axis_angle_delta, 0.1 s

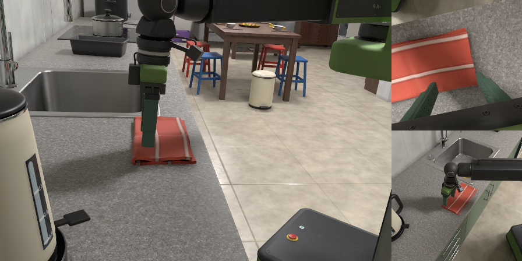R 249 888 961, 2 6 -100, -72 70 3, 76. Camera -272 1434 1261, 55 -75 -36, -79 -61 6

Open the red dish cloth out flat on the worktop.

position: 0.0 -0.7 0.0; rotation: -0.06 0.07 -1.00 5.5; gripper: 7.3
